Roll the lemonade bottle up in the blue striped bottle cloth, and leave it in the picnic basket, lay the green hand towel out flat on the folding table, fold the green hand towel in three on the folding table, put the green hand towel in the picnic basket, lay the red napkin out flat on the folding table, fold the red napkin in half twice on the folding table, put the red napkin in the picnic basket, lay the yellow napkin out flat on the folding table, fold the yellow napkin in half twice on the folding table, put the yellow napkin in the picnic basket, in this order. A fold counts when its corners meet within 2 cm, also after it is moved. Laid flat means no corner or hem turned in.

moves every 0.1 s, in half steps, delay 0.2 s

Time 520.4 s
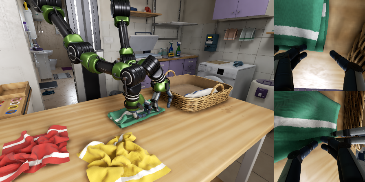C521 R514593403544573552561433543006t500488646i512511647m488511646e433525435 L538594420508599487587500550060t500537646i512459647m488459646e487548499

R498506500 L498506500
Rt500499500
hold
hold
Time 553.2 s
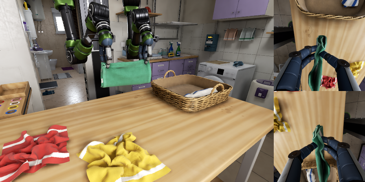C521 R467537421498600505450495586002t500491645i512510647m488510647e409534478 L514538448497600504550505414000t500507644i512490646m488490646e495534528

hold
hold
hold
B500505500
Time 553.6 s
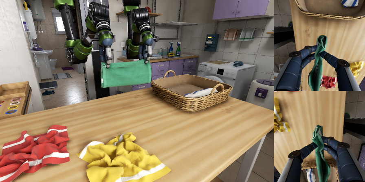C521 R467537421498600505450495586002t500491645i512510647m488510647e409534478 L515538448497600504550505414000t500507644i512490646m488490646e495534528

B500513500
B500523500
B500532500
B500540500
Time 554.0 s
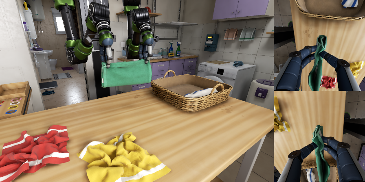C521 R468537421498600505450495586002t500491645i512510647m488510647e411534479 L515537449498600504550505414000t500507644i512490646m488490646e497534529

B500547500
B500553500
B500558500
B500562500
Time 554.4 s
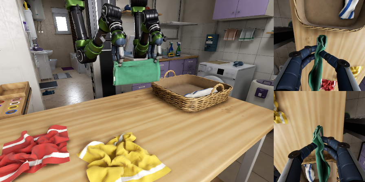C521 R483537430498600505450495586002t500491645i512510647m488510647e425534487 L530537457497600504550505414000t500507644i512490646m488490646e511534537

B500565500
B500568500
B501569500
B501568500
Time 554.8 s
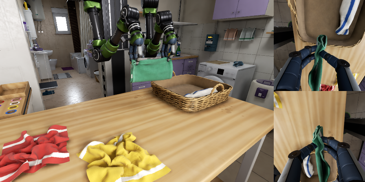C521 R505537443498600505450495586002t500491645i512510647m488510647e447534500 L552537470497600504550505414000t500507644i512490646m488490646e533534550

B500566500
B499563500
B500560500
B500554500
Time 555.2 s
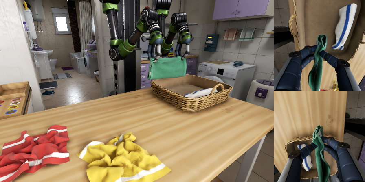C521 R531537457498600505450495586002t500491645i512510647m488510647e472534515 L578538485497600504550505414000t500507644i512490646m488490646e558534564

B500548500
B500541500
B501533500
B500525500
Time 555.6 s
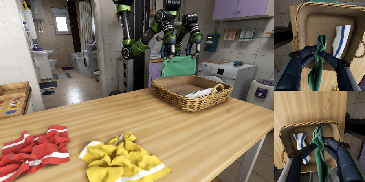C521 R551537470497600504450495586002t500491645i512510647m488510647e492534527 L598538497497600504550505414000t500507644i512490646m488490646e578534576

B500516500
hold
hold
hold
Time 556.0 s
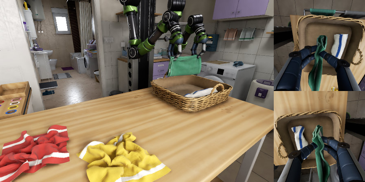C521 R561537475497600505450495586002t500491645i512510647m488510647e502534532 L608538502497600504550505414000t500507644i512490646m488490646e588534582

hold
R500498502
hold
hold
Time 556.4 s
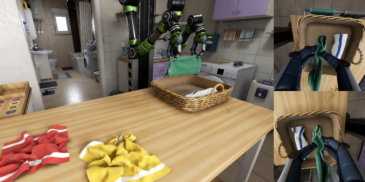C521 R560537475498600505450495586002t500491645i512510647m488510647e502534532 L607537502497600504550505414000t500507644i512490646m488490646e588534582

hold
hold
hold
R486516525 L486514523
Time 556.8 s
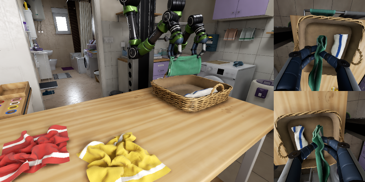C521 R561537475498600505450495586002t500491645i512510647m488510647e502534532 L608537502497600504550505414000t500507644i512490646m488490646e588534582

R475532547 L475532545
R466546566498500498500 L466544562498500498500
R463550571496502499500 L465548569
R464552567 L464550565
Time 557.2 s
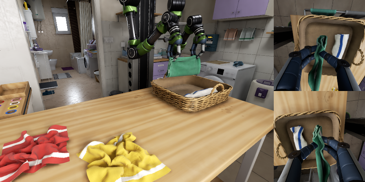C521 R559539477498600505450495586002t500491645i512510647m488510647e499535535 L606539504497600504550505414000t500507644i512490646m488490646e587535586

R467552558 L469550558498502498500
R470552552498500498500 L470552552498502498500
R471552547496500499500 L474552549495502497500
R475552545495500497500 L475552545
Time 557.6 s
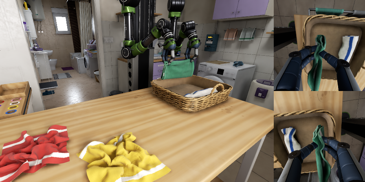C521 R554547488498600503451497587002t500491645i512510647m488510646e487535545 L601547514498600503550504413000t500507644i512490646m488490646e585535601

R476550540 L479550542495500497500
R481548532 L481548532
R487546522498500498500 L487546522
R492544513 L492542513498500500500
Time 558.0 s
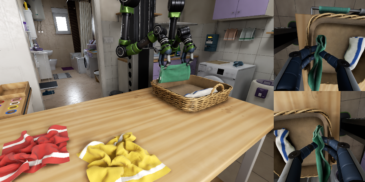C521 R550556494499600501451499587002t500491645i512510647m488510646e475534552 L597556521500600501549501413000t500507644i512490646m488490646e585534615

R495540507 L495542507
R497538505 L497538505
R498534502 L499534504
R500528500500500500500 L502528500502500500500
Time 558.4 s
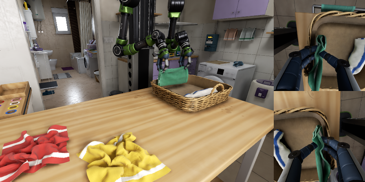C521 R548563497500600500450500587002t500491645i512510647m488510646e469532555 L595563524500600500550500413000t500507644i512490646m488490646e585533621

R503524493502500502500 L505524493502500502500
R510518484505500503500 L511518482505500503500
R516516473507500503500 L516516473507500503500
R519516466509500505500 L519514468507500505500
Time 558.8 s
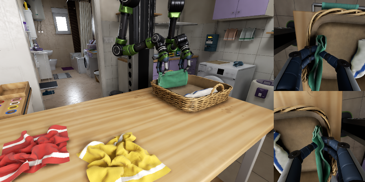C521 R548568497500600501450499587002t500491645i512510647m488510646e468532556 L595568524500600501550501413000t500507644i512490646m488490646e585532622

R518516465509500505500 L519516466509500505500
R518516465509500505500 L519516466509500505500
R519516466509500505500 L519516466509500505500
R519518466509500505500 L519518466509500505500
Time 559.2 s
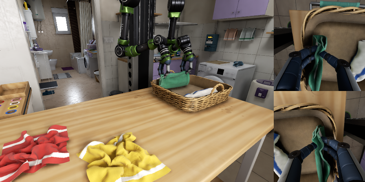C521 R551571493497600505450494587002t500491645i512510647m488510646e475534553 L598571519497600505550506413000t500507644i512490646m488490646e584534616

R519518466507500505500 L519520468509500505500
R519520468507500505500 L519520468507500505500
R517522471 L517522469505500503500
R515524471505500503500 L517524471505500503500
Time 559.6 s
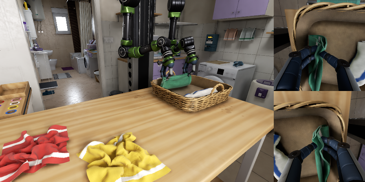C521 R554574487494599510451488586002t500491645i512510647m488510647e482535549 L601574514495599510549511414000t500507644i512490646m488490646e584535607

R515526471504500501500 L518526473
R514528473504500501500 L516528473504500501500
R514528475 L514530475502500502500
R513530478 L513530478502500502500t500474484
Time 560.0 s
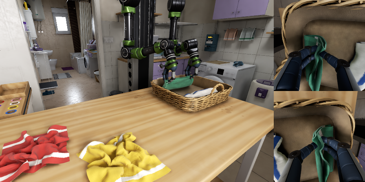C521 R557578482492599513451485586002t500491645i512510647m488510647e487535545 L604578509492599513549515414000t500507644i512490646m488490646e585535601

R513530480 L511530480
R511532482 L511530482
R508532485 L510530484498500498500
R508530487498500498500 L508532487
